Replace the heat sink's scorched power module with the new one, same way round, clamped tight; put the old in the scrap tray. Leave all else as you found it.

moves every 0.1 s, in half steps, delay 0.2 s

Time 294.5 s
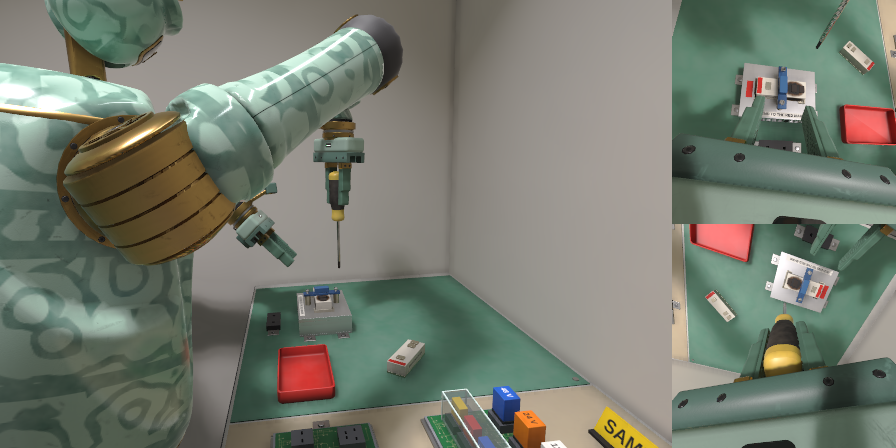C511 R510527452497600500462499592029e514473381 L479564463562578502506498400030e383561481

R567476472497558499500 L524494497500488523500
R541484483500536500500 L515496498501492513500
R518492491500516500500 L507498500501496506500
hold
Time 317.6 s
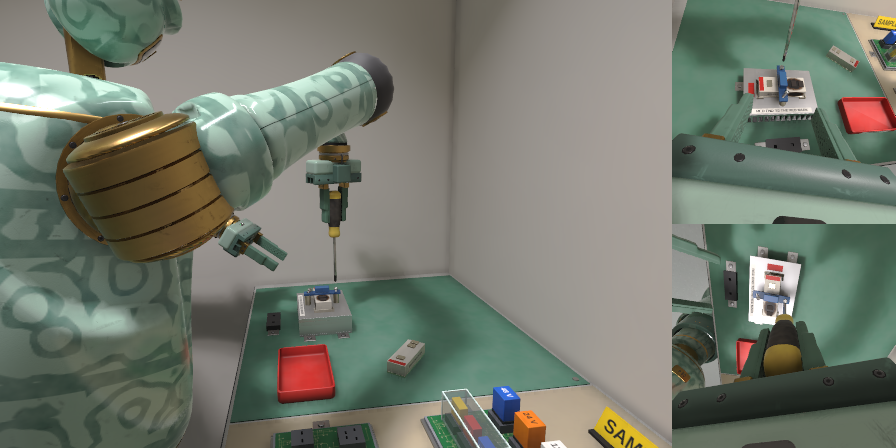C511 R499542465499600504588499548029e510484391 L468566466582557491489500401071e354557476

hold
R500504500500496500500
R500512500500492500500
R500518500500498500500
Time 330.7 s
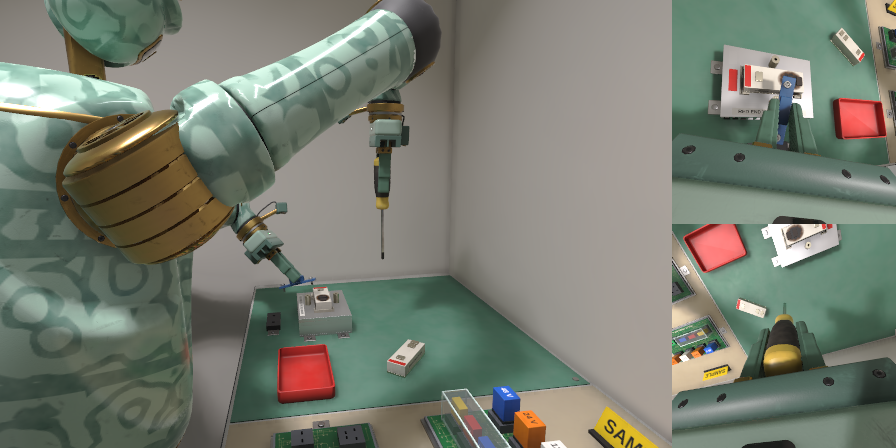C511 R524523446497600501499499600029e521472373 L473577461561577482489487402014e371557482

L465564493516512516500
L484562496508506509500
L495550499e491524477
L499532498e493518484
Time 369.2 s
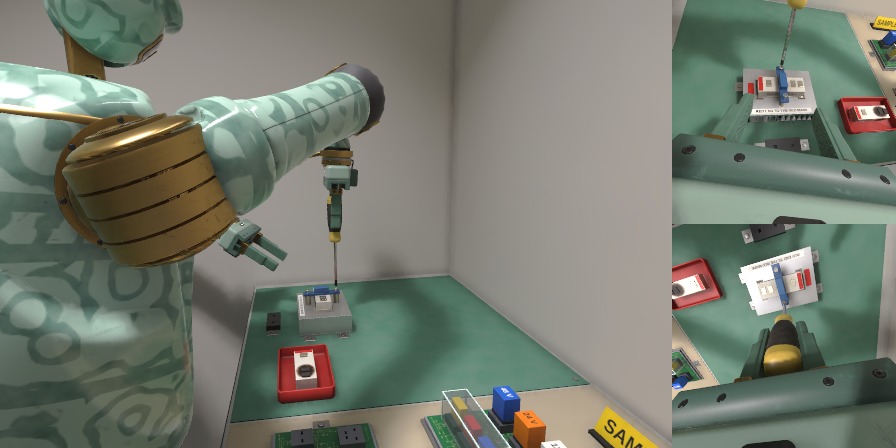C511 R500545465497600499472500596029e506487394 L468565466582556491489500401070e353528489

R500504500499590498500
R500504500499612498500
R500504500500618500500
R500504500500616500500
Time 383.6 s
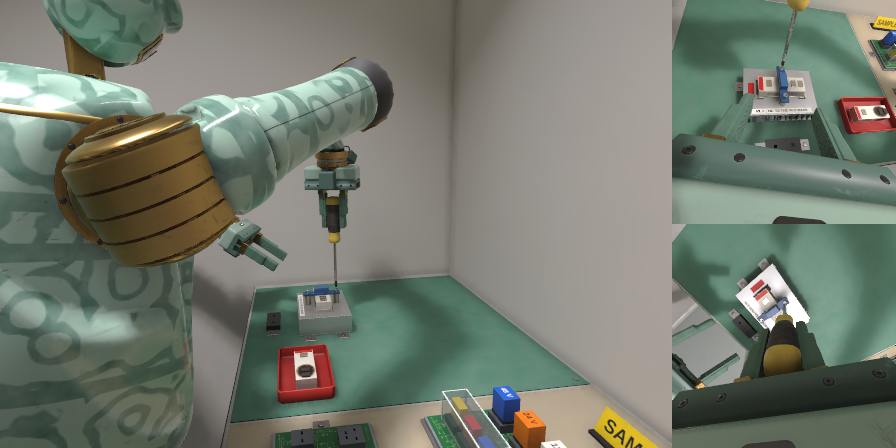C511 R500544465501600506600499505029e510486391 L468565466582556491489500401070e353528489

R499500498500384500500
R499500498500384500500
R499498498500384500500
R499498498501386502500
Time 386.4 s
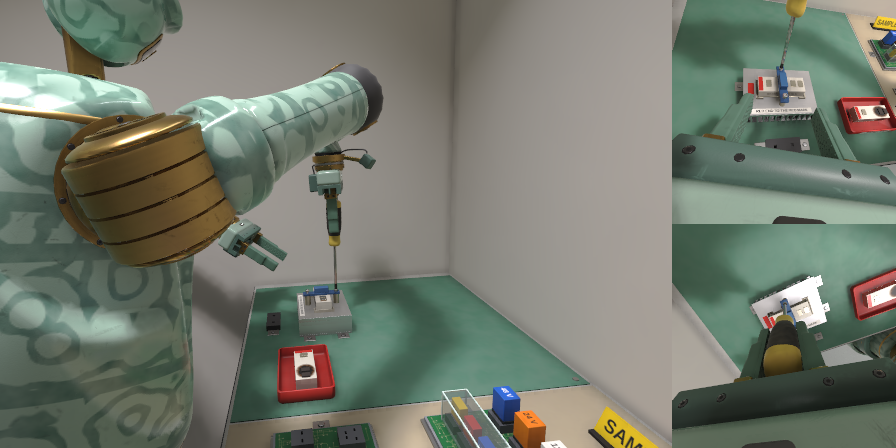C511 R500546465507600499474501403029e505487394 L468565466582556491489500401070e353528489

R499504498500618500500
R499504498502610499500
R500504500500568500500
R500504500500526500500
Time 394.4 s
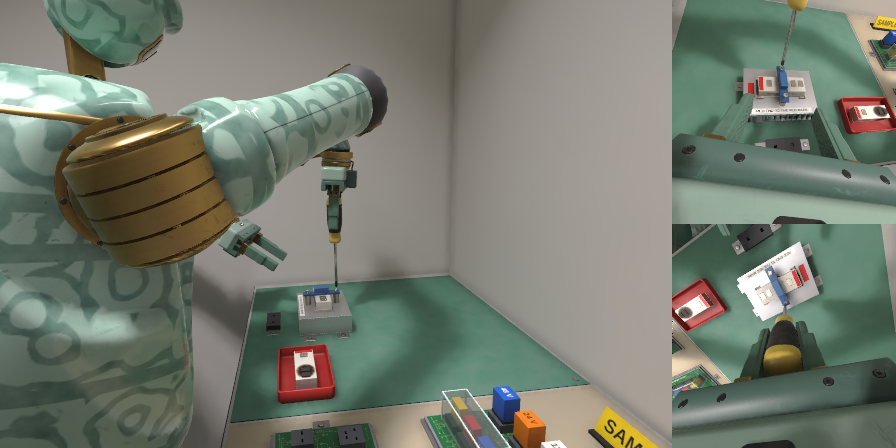C511 R500545465496600499481500598029e507487393 L468565466582556491489500401070e353528489

hold
R499498498500500500500
R499500498
R497508499500504500500
R497516499500514500500
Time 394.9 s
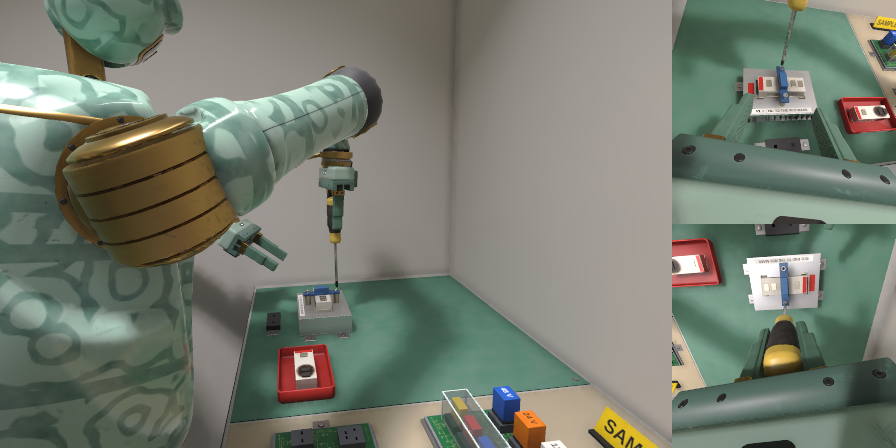C511 R500544465497600499471500596029e506487394 L468565466582556491489500401070e353528489

R499512498500550500500
R502504499500590500500
R502504499500608500500
R500504500500612500500
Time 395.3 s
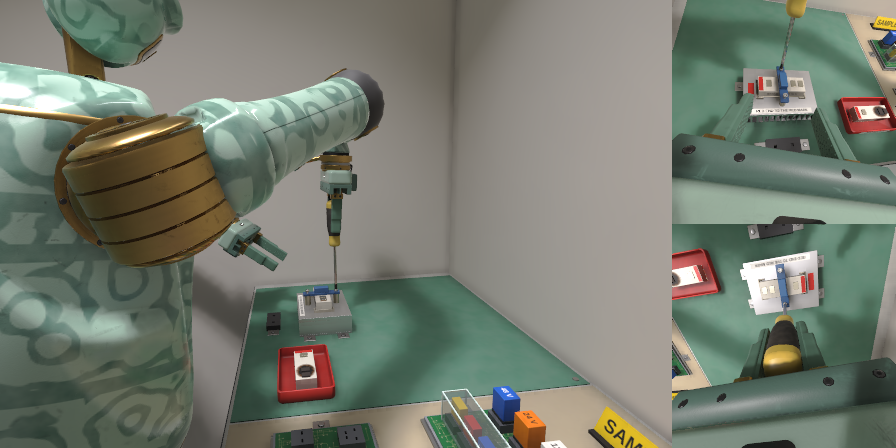C511 R499546465496600501507499600029e508488393 L468565466582556491489500401070e353528489

R500504500499614498500
R500504500499614498500
R500504500500612500500
R502504499500612500500
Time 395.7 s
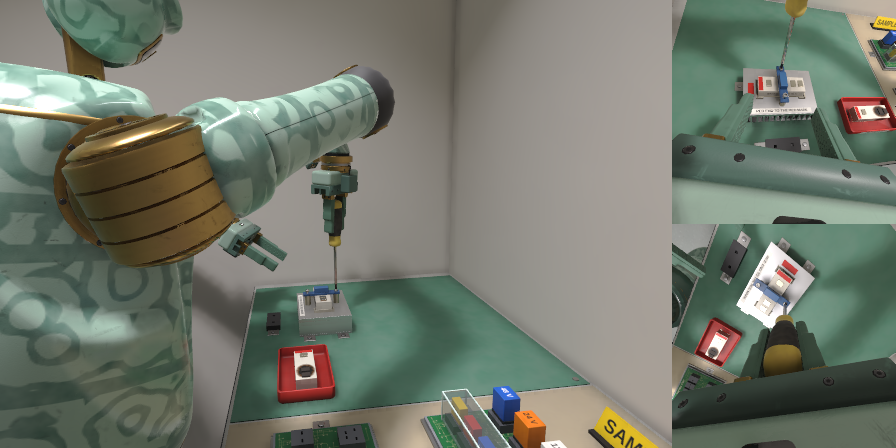C511 R499546465497600505572499569029e510487391 L468565466582556491489500401070e353528489

R502504499500612500500
R501504502500614500500
R500504500499614498500
R500504500499608498500
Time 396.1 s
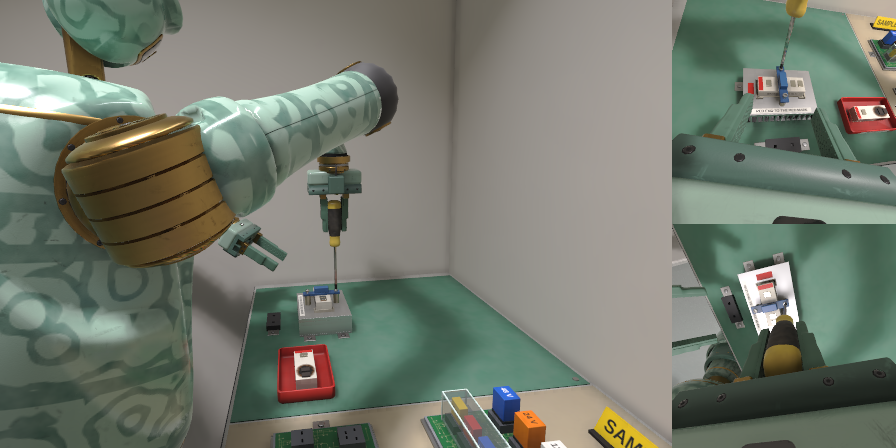C511 R500546465501600507600499493029e511487390 L468565466582556491489500401070e353528489

R500504500500588500500
R500504500500564500500
R500504500500552500500
R500504500500550500500
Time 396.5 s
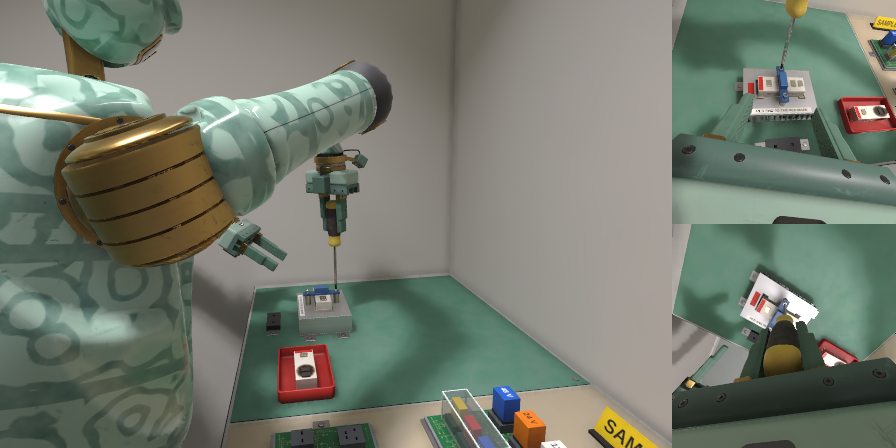C511 R500546465505600505567500426029e509486392 L468565466582556491489500401070e353528489

R500504500500550500500
R500504500500550500500
R500504500502550499500
R499504498502550499500
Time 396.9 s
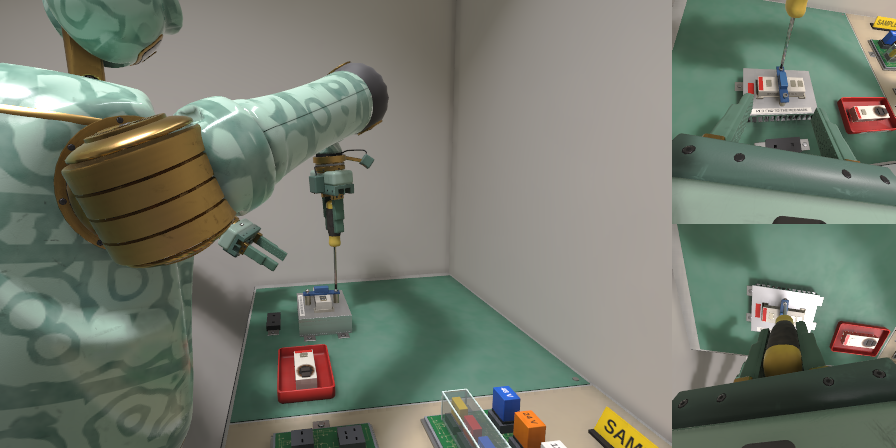C511 R500546465506600503540500408029e507487393 L468565466582556491489500401070e353528489

R500504500500550500500
R500504500500550500500
R500504500500550500500
R500504500500550500500
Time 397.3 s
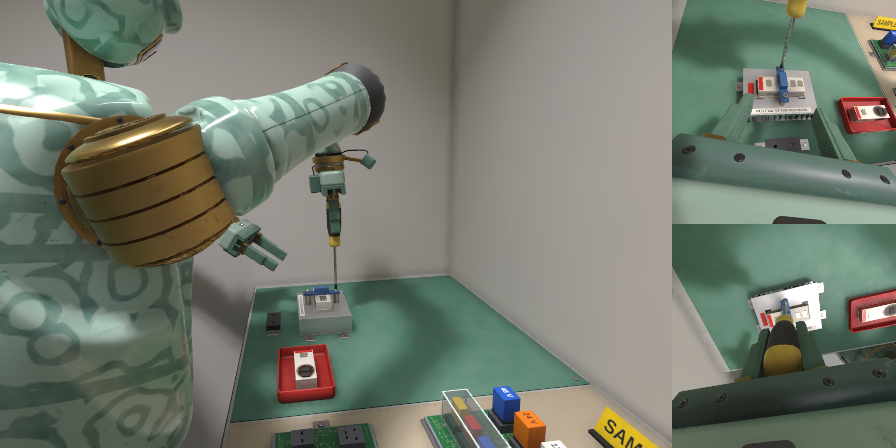C511 R500546465507600501503501400029e506487393 L468565466582556491489500401070e353528489

R500504500500550500500
R499504498502550499500
R499504498502552499500
R500504500500552500500
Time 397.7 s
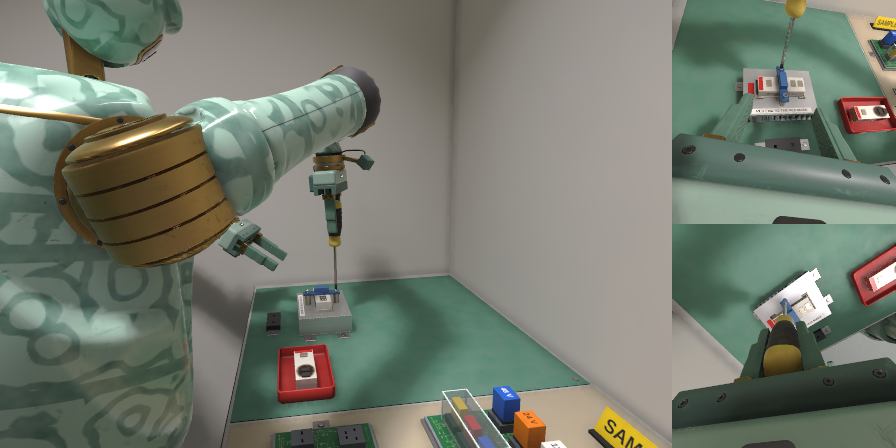C511 R500546465507600499467501406029e505487394 L468565466582556491489500401070e353528489

R500504500500550500500
R500504500499550498500
R500504500500550500500
R500504500500550500500
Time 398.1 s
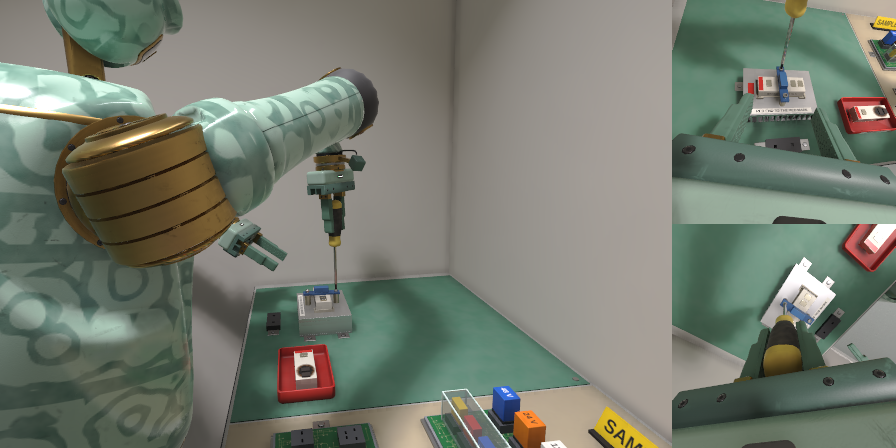C511 R500546465506600497431502428029e504488395 L468565466582556491489500401070e353528489

R499504498500550500500
R499504498500550500500
R499504498500550500500
R500504500500548500500
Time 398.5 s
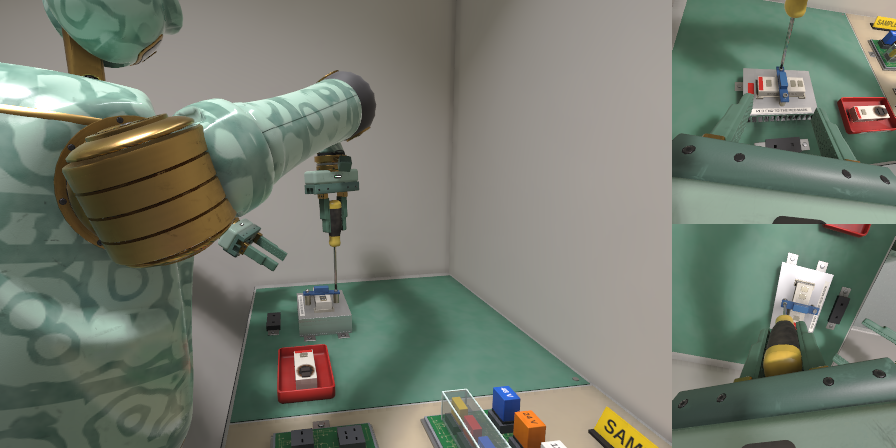C511 R500546465504600496409502458029e504489395 L468565466582556491489500401070e353528489

R500504500499538498500
R500504500499526498500
R500504500500520500500
R499504498500518500500
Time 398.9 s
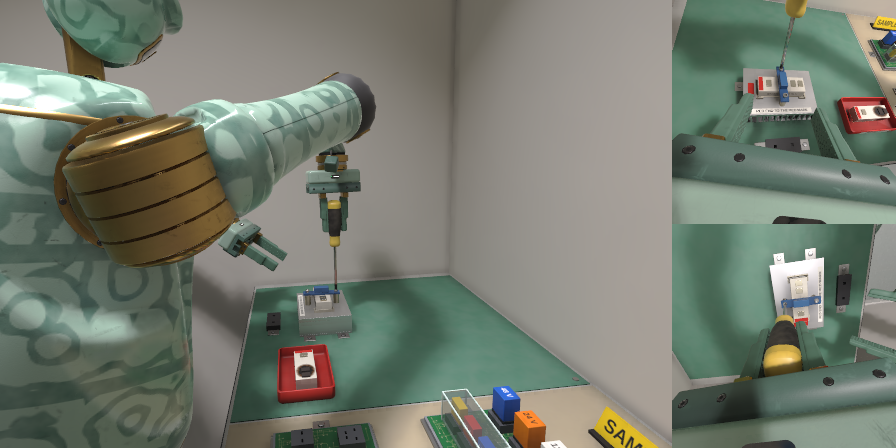C511 R500546465503600495401502483029e504489396 L468565466582556491489500401070e353528489

R499504498500518500500
R500498500500498500500
hold
hold
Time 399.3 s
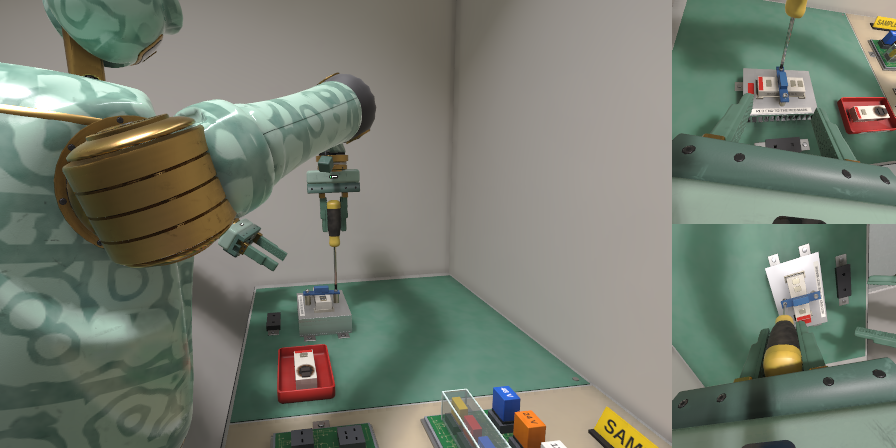C511 R500546465502600495400502490029e504489396 L468566466582556491489500401070e353528489

hold
hold
R500492500500494500500
R500486500500482500500
R499486498502446499500
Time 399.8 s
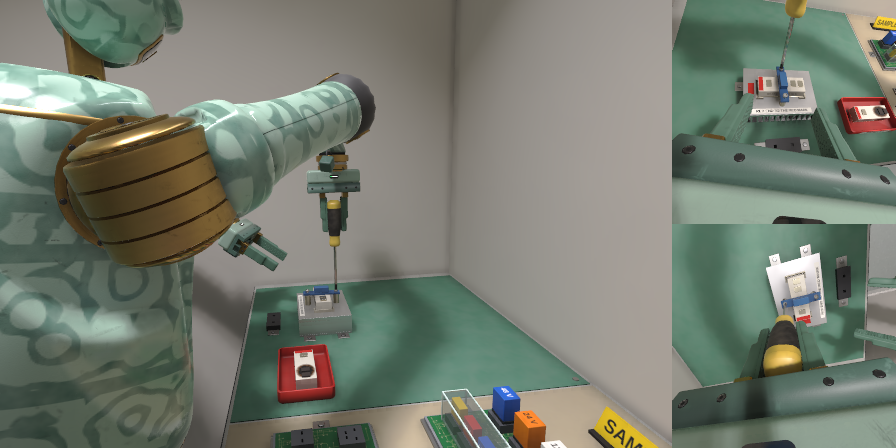C511 R500546465502600495401502488029e504489396 L468565466582556491489500401070e353528489

R499488498502408499500
R502490499500392500500
R500492500500388500500
R498490501500386500500
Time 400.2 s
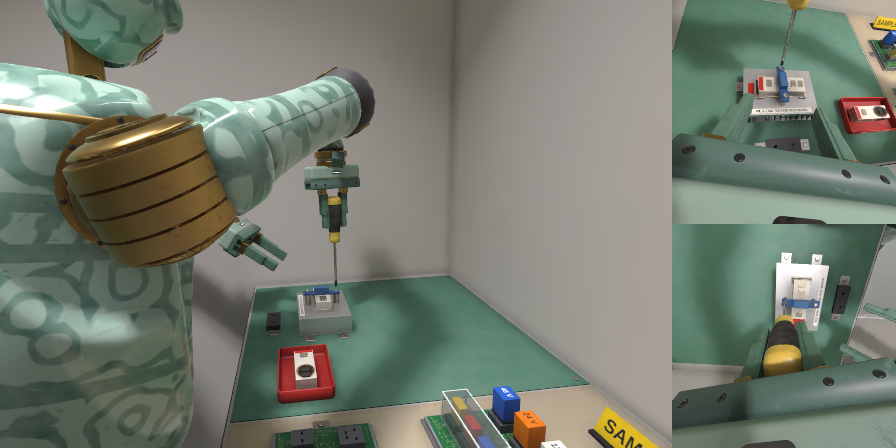C511 R500543465506600497425502434029e504487395 L468565466582556491489500401070e353528489

R495488499500388500500
R492490498500388500500
R487492498500388500500
R485494498501388502500
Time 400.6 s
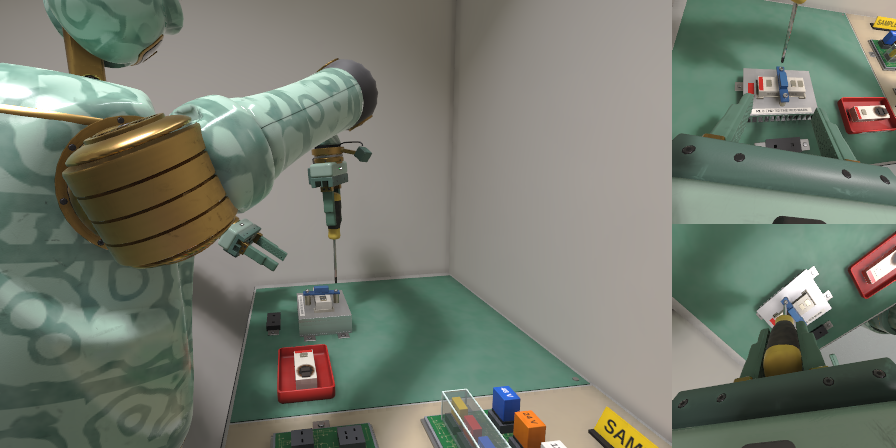C511 R499542465508600501500501400029e505484393 L468565466582556491489500401070e353528489

R482498497501388502500
R477498497500388500500
R476498495500388500500
R476498495500388500500
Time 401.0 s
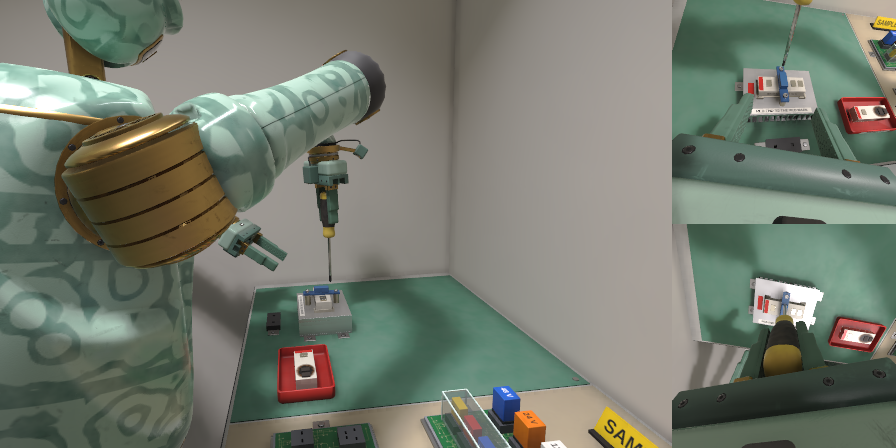C511 R496541465506600506568500426029e507483391 L468565466582556491489500401070e353528489

R476498495501388502500
R475498496499386503500
R475500496500388500500
R476500495500388500500
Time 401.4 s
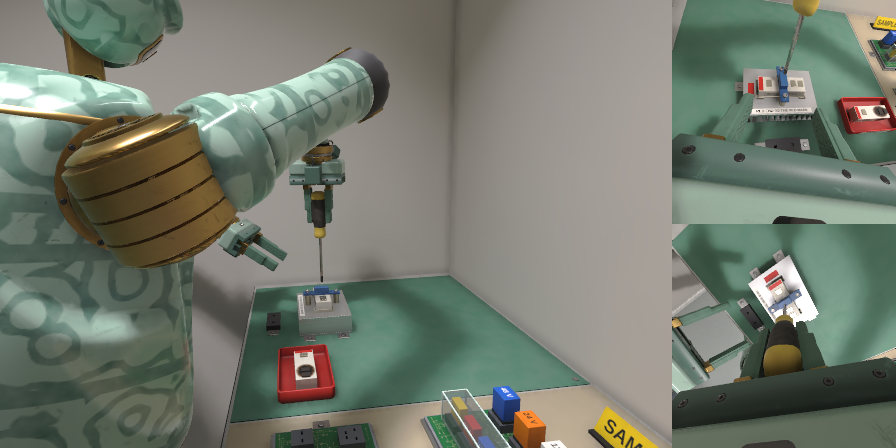C511 R490541464500600507599499513029e508483391 L468565466582556491489500401070e353528489

R478498494500388500500
R484500496500388500500
R486502497500386500500
R489502497499386503500
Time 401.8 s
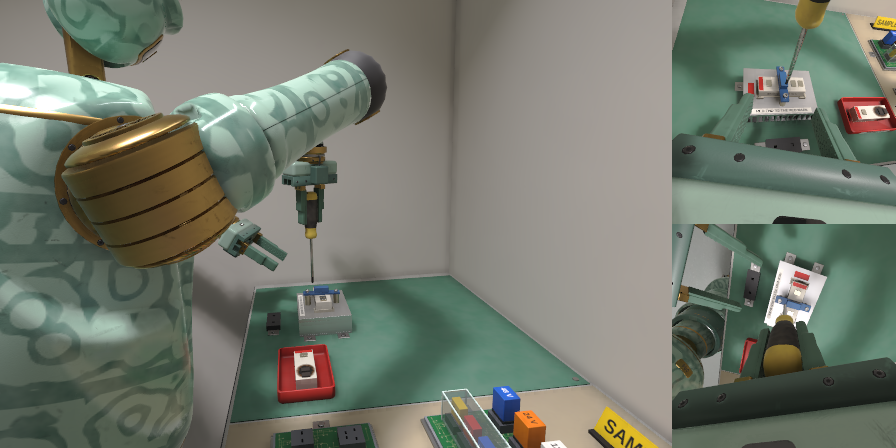C511 R485541463497600504556499583029e506483392 L468565466582556491489500401070e353528489

R493502497499388503500
R496504498500388500500
R498504497502388499500
R499502498500386500500
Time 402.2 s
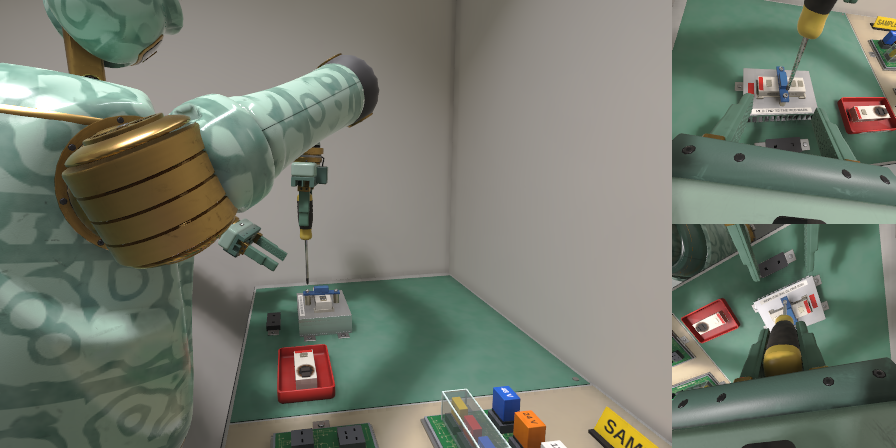C511 R484542463496600499475500597029e504484394 L468565466582556491489500401070e353528489

R502502499500394500500
R499500498500434500500
R499498498
hold
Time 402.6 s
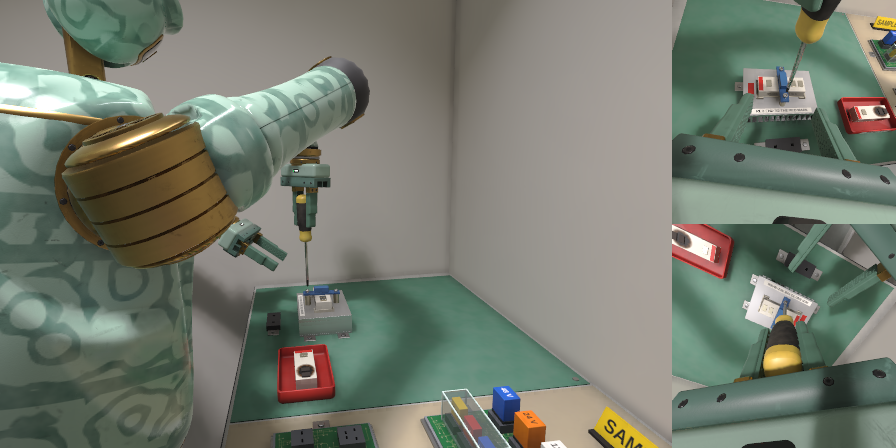C511 R484543463499600496418501557029e501484395 L468566466582556491489500401070e353528489

R500498500500500500500
hold
hold
R499510498500504500500
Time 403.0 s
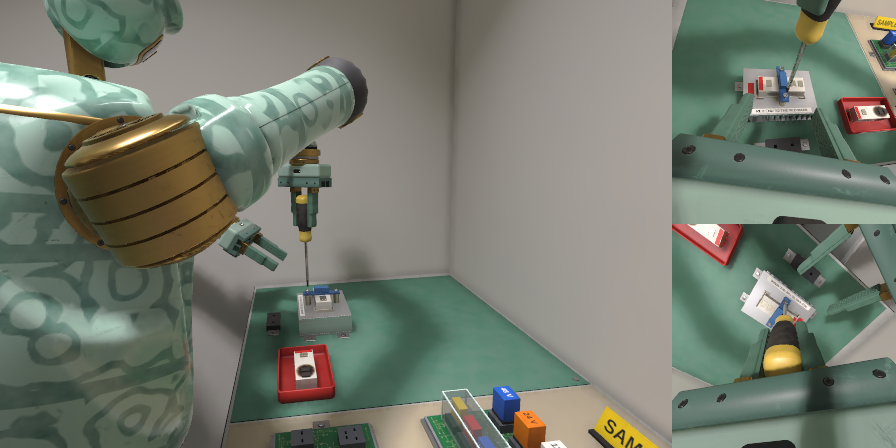C511 R484543463499600495417502556029e501484395 L468565466582556491489500401070e353528489

R496520498500514500500
R497516499501552502500
R500504500501592502500
R500502500501610502500
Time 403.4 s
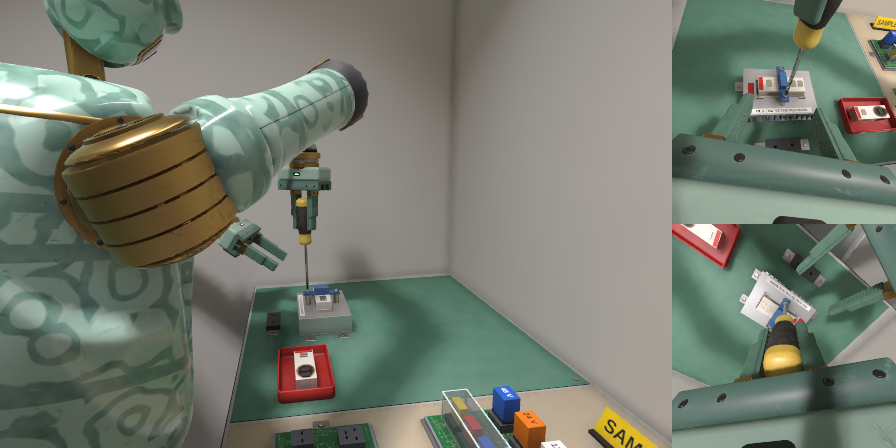C511 R483546463498600496429501570029e502485395 L468565466582556491489500401070e353528489

R498502501500614500500
R498502501500614500500
R499502503500614500500
R501502502502616499500
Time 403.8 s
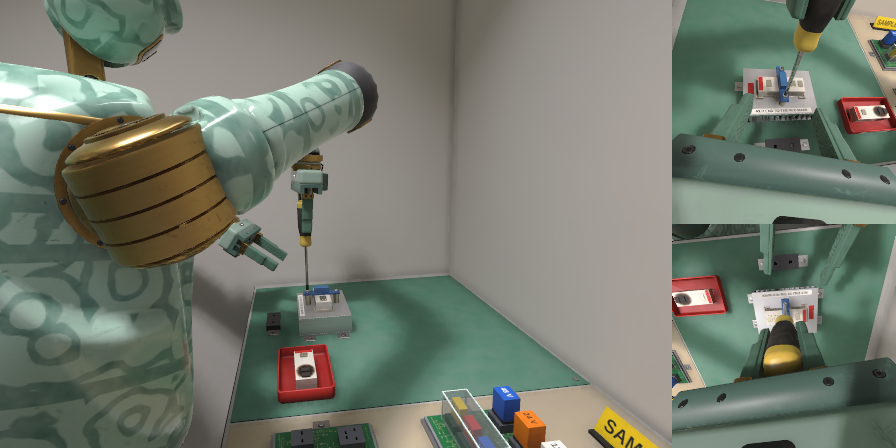C511 R483546463495600500493500600029e506486393 L468565466582556491489500401070e353528489

R501502502502614499500
R501502502502614499500
R501502502502616499500
R501502502502616499500
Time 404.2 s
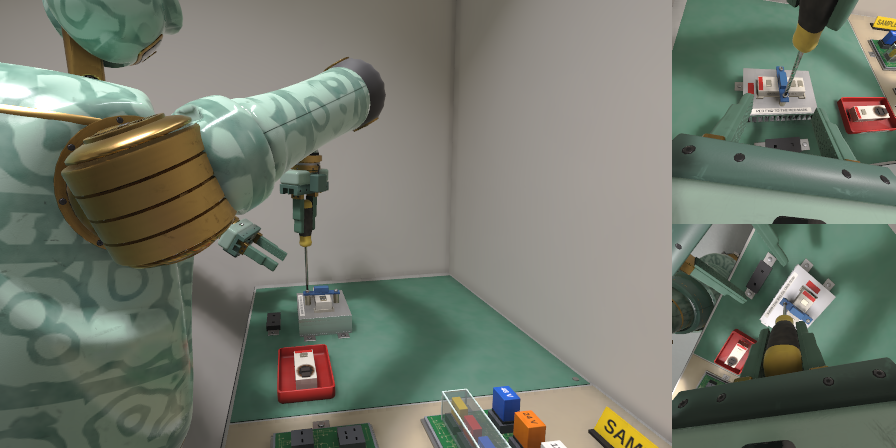C511 R484546463497600505571499570029e507485392 L468565466582556491489500401070e353528489

R504502502502614499500
R503502501502614499500
R503502501501614497500
R503502501501614497500
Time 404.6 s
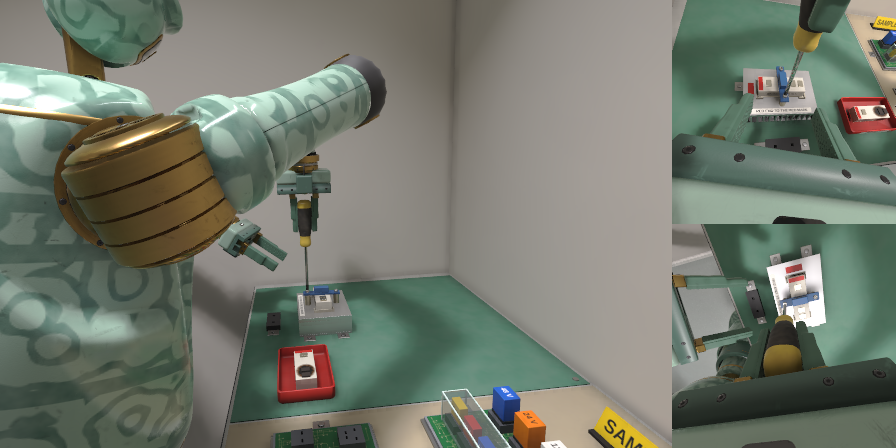C511 R484546463502600507598499481029e507484392 L468565466582556491489500401070e353528489

R502502499501616497500
R502502499501614497500
R502502499499614498500e493512509
R502502499499614498500
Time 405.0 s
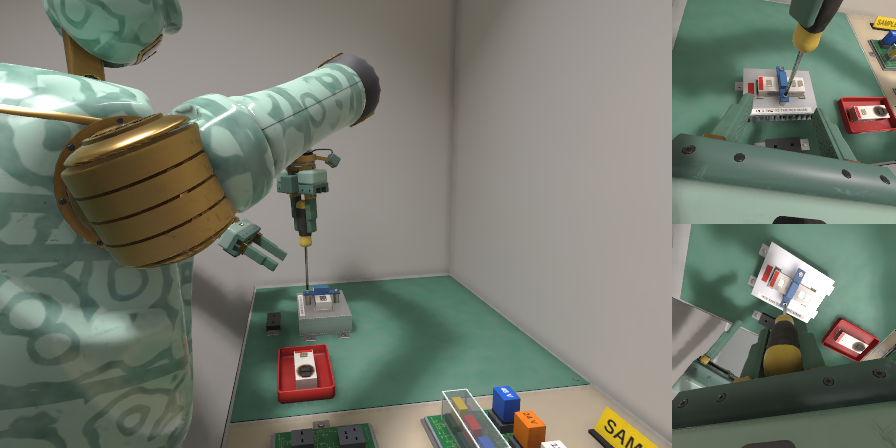C511 R484546463506600504550500413029e504484393 L468565466582556491489500401070e353528489

R501502497501614497500
R501502497501616497500
R501502497499614498500
R501502497499614498500
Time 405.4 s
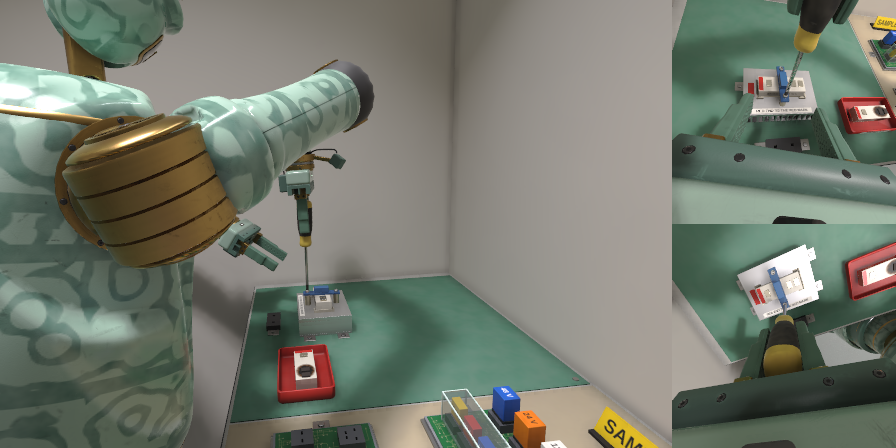C511 R484546463507600500478501403029e503486395 L468565466582556491489500401070e353528489

R499500498499608498500
R499492498499568498500
R499484498500516500500
R501486497500456500500
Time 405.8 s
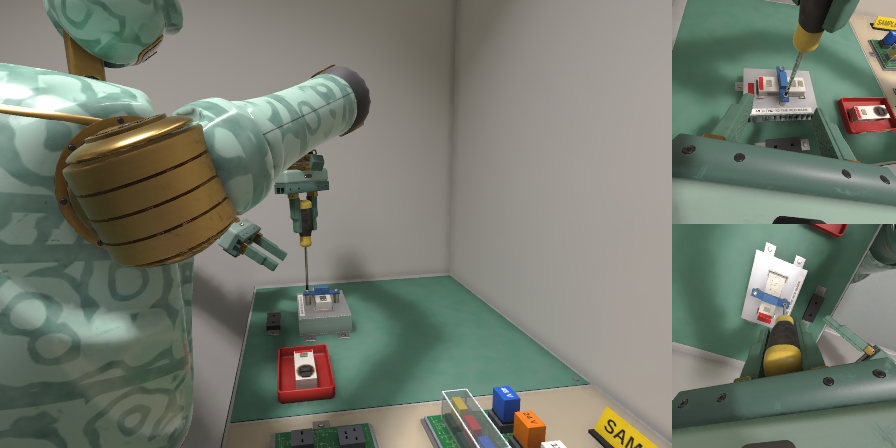C511 R484545463504600495413501450029e502487396 L468566466582556491489500401070e353528489

R502492499500408500500
R503498501500388500500
R501498502501386502500
R500498500501384502500
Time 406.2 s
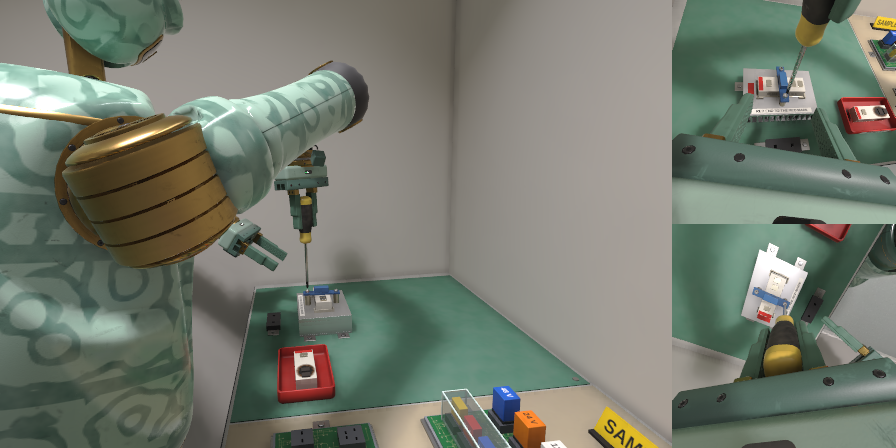C511 R484543463507600497443501418029e502485395 L468565466582556491489500401070e353528489

R500498500503386501500
R498500501500386500500
R498498501500384500500
R498498501500384500500
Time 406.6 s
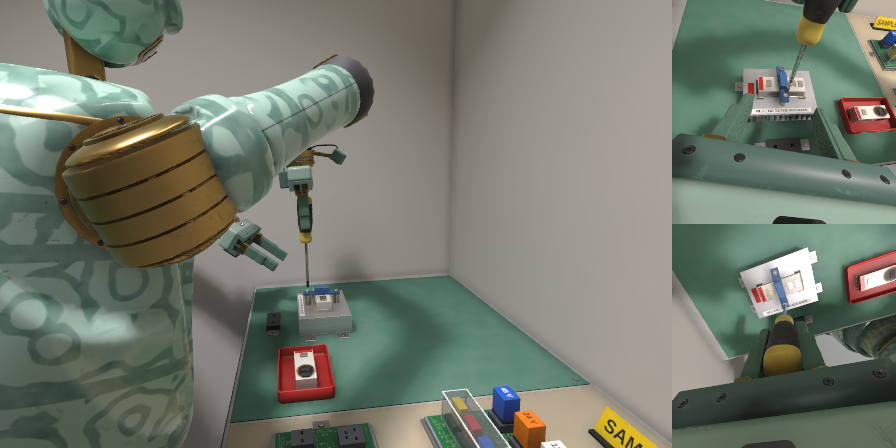C511 R484544463507600503526501403029e504483393 L468565466582556491489500401070e353528489

R500498500501384502500
R500498500501384502500
R498500501501386502500
R496500500500384500500
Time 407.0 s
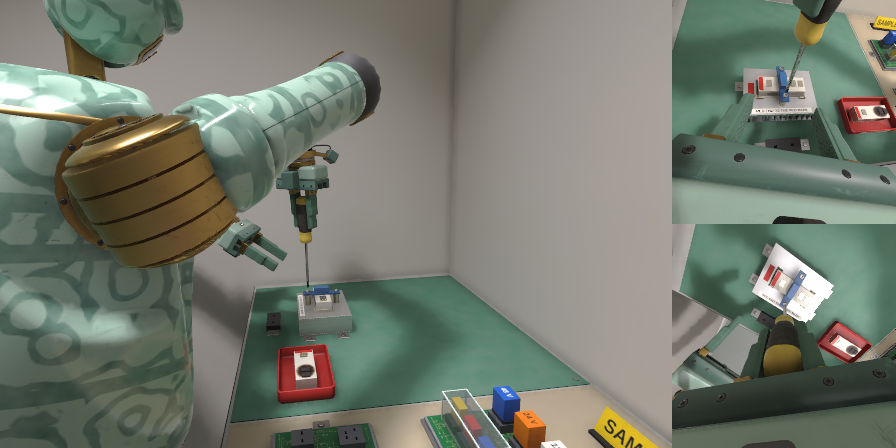C511 R484544464504600506591499458029e507483392 L468565466582556491489500401070e353528489

R497498499500384500500
R499498498501384502500
R499498498501386502500
R499498498500386500500
